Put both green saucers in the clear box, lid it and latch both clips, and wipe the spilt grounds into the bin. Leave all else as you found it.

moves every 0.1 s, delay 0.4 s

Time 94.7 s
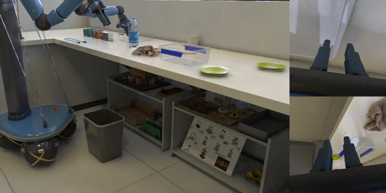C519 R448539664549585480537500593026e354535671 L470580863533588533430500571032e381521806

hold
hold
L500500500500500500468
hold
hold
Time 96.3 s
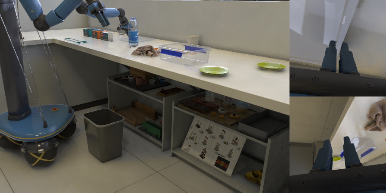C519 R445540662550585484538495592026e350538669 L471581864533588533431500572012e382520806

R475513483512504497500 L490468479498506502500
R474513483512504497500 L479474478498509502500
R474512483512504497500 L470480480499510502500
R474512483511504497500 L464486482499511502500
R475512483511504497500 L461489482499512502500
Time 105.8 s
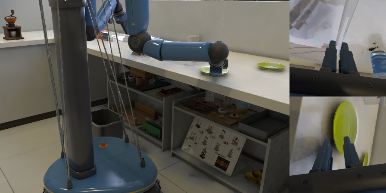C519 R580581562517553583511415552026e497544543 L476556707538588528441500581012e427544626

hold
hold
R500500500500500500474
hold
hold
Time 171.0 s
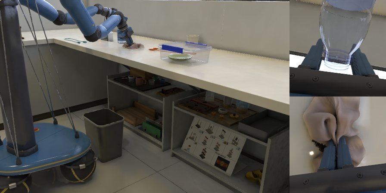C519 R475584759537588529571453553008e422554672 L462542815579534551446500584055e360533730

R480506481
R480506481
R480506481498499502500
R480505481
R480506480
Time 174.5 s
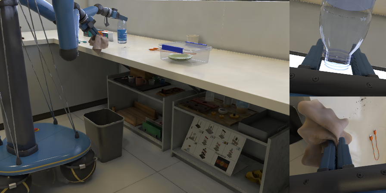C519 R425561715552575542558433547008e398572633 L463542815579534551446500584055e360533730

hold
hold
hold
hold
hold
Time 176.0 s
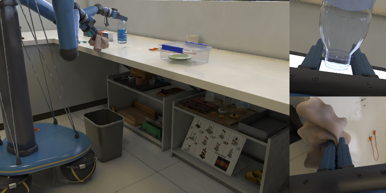C519 R425561715552575542558433547008e398572632 L463542815579534551446500584055e360533730

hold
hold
R507496505
R514491512
R523486521
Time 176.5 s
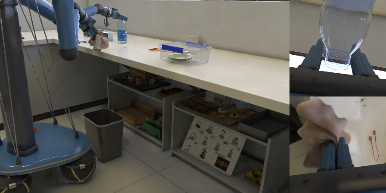C519 R425561715552575542558433547008e398572632 L463542815579534551446500584055e360533730

R532483528
R536483531
R537486532500500500500
R537491533
R538496534500500501500
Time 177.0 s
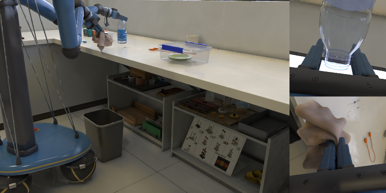C519 R435556724552575542558434547008e401570645 L462542815579534551446500584055e360533730

R538499533499500502500
R539501533499500502500
R539502534499500502500
R538502534498500502500
R538502534498499502500
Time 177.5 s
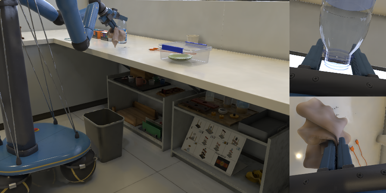C519 R457552742550577540560436548008e411562663 L462542815579534551446500584055e360533730

R538502534499499502500
R538502534499500502500
R538502533499500502500
R537502533499500502500
R534502532499500503500
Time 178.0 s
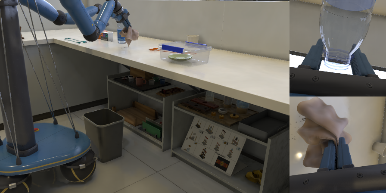C519 R481553763546581536563442551008e424548678 L463542815579534551446500584055e360533730

R529507526499501502500
R521512520
R511510511500501500500
hold
hold
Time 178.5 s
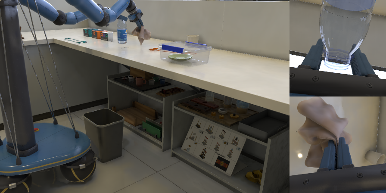C519 R499555779543584534566446552008e437527691 L463542815579534551446500584055e360533730

hold
hold
hold
hold
R499500500499500501500
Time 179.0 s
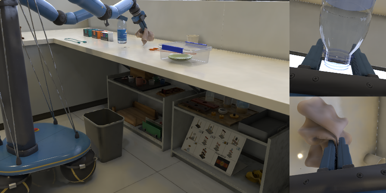C519 R502558781543584533566445551008e438522693 L463542815579534551446500584055e360533730

hold
hold
hold
R500502499
R500513499501502500500
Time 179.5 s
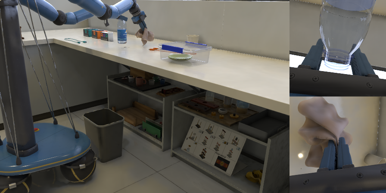C519 R501558782543584533567446552008e438522693 L463542815579534551446500584055e360533730

R499525500501504499500
R499531499501505498500
R499531499501505498500
R498531499502505498500
R497531498502504499500
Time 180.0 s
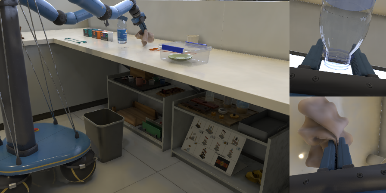C519 R501564782544584532568445549008e438523693 L463542815579534551446500584055e360533730

R496529497501504499500
R493523496
R486513493499501501500
R480505490498500503500
R475505487497499505500
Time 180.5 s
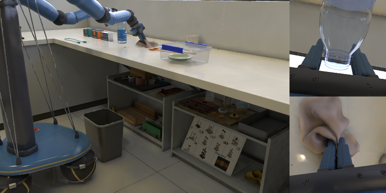C519 R500582781550582530570442542008e435526692 L463542815579534551446500584055e360533730

R475505486497498506500
R475506486497498506500
R475506487496498505500
R475506486496498505500
R475506486496498506500
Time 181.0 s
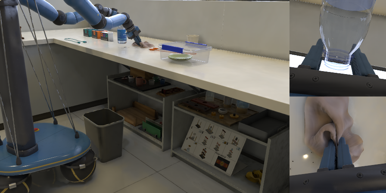C519 R490584776546584529571446544008e429538687 L462542815579534551446500584055e360533730

R475506486496497505500
R476506485497497505500
R477506484497497504500
R477506483497496503500
R478506482498495503500
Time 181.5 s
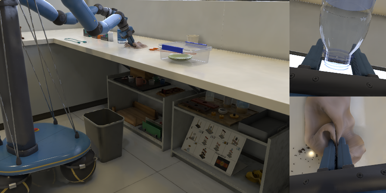C519 R477584769540588527572452550008e424546681 L462542815579534551446500584055e360533730

R479506482498495502500
R479506481497496502500
R479506481498496502500
R480506481498495502500
R480506481497496502500
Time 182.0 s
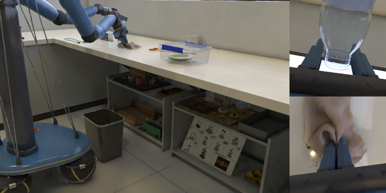C519 R466584761536589529569454555008e418555672 L462541815579534551446500584055e360533730

R481506480498497502500
R481506480
R481506479
R482506478
R483506478
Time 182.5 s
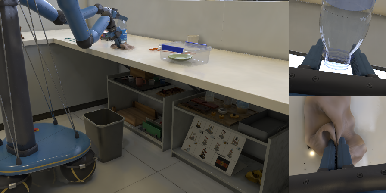C519 R455584751533589532566454560008e413562663 L462541815579534551446500584055e360533730

R482506479
R482506479
R483506478
R482506478497500501500
R482506479
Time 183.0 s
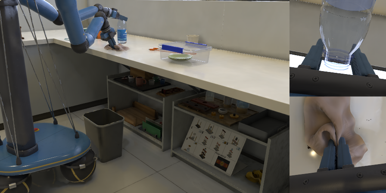C519 R445584740533589532566454560008e408567653 L462541815579534551446500584055e360533730

R481506480497501502500
R481506481
R481506482498501502500
R480506482
R480506482497501502500
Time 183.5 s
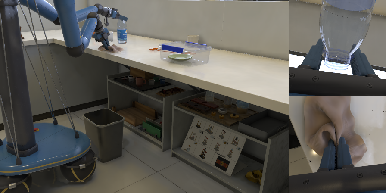C519 R437584731534589531566454559008e403570643 L462541815579534551446500584055e360533730

R480506483497502502500
R480506483
R480505483498501501500
R481503484498502501500
R485494488500502499500
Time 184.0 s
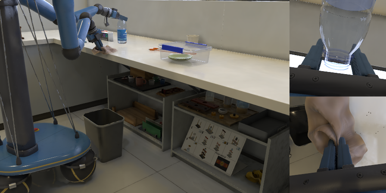C519 R427584722534589530568454557009e400572635 L462541815579534551446500584055e360533730

R494478495504501495500
R503463503507500491500
R508456506509500489500
R508458506509500489500
R506467505507500491500
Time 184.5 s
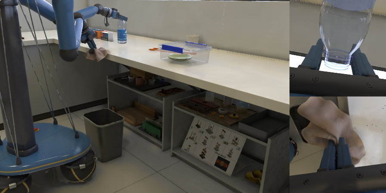C519 R419581715538587530568451554008e399572630 L463542815579534551446500584055e360533730

R504478503504500494500
R502488502502500497500
hold
R500500500501500499500
hold
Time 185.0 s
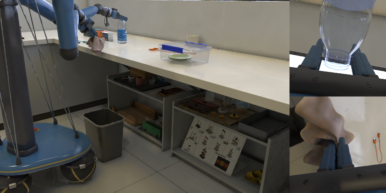C519 R422562718551575541559434547008e398572635 L463542815579534551446500584055e360533730

hold
hold
hold
hold
hold
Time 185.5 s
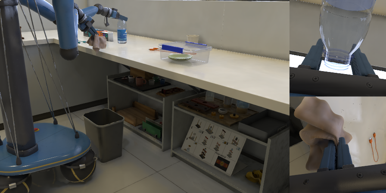C519 R422561718552574542558433547008e398572636 L463542815579534551446500584055e360533730

hold
hold
hold
hold
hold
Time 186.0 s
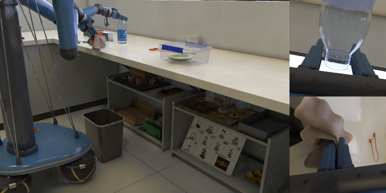C519 R422561718552574542558433547008e398572636 L463542815579534551446500584055e360533730

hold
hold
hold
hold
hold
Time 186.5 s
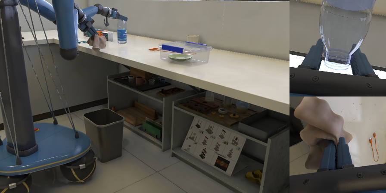C519 R422561718552574542558433547008e398572636 L463542815579534551446500584055e360533730

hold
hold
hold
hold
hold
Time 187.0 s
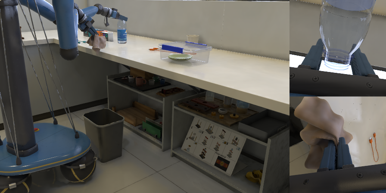C519 R422561718552574542558433547008e398572636 L463542815579534551446500584055e360533730

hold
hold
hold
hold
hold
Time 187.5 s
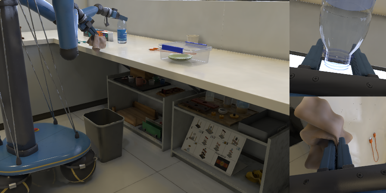C519 R422561718552574542558433547008e398572636 L463542815579534551446500584055e360533730

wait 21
R508496504
R517491509
R527486516
R536482521
R542483523
R543486524500500500500
R544491524499500501500
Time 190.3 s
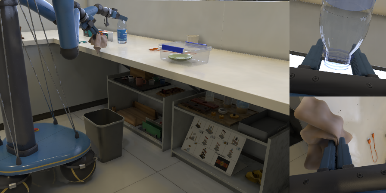C519 R428559721552575542558433547008e399570642 L462542815579534551446500584055e360533730

R544496524499500501500
R544500525499500502500
R544501525499500503500
R545502525498500503500
R545503525498499502500
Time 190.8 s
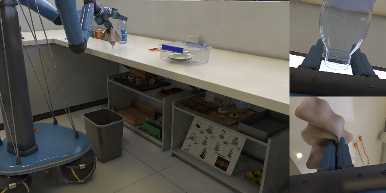C519 R451552735551576540560435548008e409564659 L462542815579534551446500584055e360533730

R544502525498499502500
R543502525498500503500
R543503525498500503500
R541505523498500503500
R531510518499501503500
